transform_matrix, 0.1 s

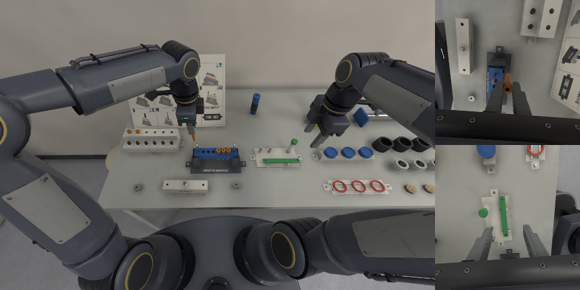R 341 -332 977, 1 0 -100, -100 9 -1, 50. L 413 39 975, 0 0 -100, 100 -9 0, 15. Base. Head -6 55. Camera 43 -8 1406, 56 -6 -82, -10 -100 0
right matrix: -0.089 -0.996 0.006 0.341 -0.996 0.089 0.002 -0.332 -0.003 -0.005 -1.000 0.977; gripper: 0.050
left matrix: 0.089 0.996 -0.001 0.413 0.996 -0.089 0.003 0.039 0.003 -0.001 -1.000 0.975; gripper: 0.015
base: 0.000 0.000 0.000
head: -0.098 0.966

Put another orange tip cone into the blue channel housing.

right matrix: -0.089 -0.996 0.006 0.341 -0.996 0.089 0.003 -0.332 -0.003 -0.006 -1.000 0.977
left matrix: 0.091 0.996 -0.004 0.392 0.996 -0.091 0.001 -0.001 0.001 -0.004 -1.000 0.977; gripper: 0.011
head: -0.097 0.966
